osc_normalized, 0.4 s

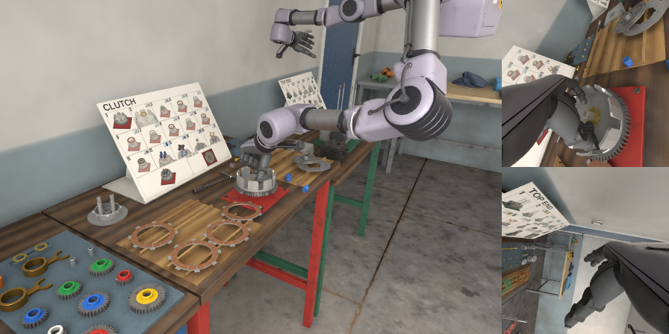R 643 -365 339, -59 -67 -45, 68 -71 17, 96, tips 15 -12 123, 26 105 124, 5 106 125, -16 106 122, -40 102 103. L 342 384 58, 15 15 -98, -80 60 -3, 22, tips 17 -21 109, 23 -70 109, 5 -45 65, -12 -42 58, -28 -39 52. Base. Camera -244 1084 492, 60 -70 -40, -75 -66 2

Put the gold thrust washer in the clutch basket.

[0.000, 0.000, 0.000, 0.000, 0.000, 0.000, -1.00, 0.000, 0.000, 0.000, 0.000, 0.000, 0.000, 0.000, 0.000, 0.000, 0.000, 0.000, 0.000, 0.000, 0.000, 0.000, 0.003, -0.001, 0.139, 0.000, 0.000, 0.000, 0.32, 0.002, 0.000, 0.000, 0.000, 0.000, 0.000, 0.000, 0.000, 0.000, 0.000, 0.000, 0.000, 0.000, 0.000, 0.000, 0.000, 0.000, 0.000]
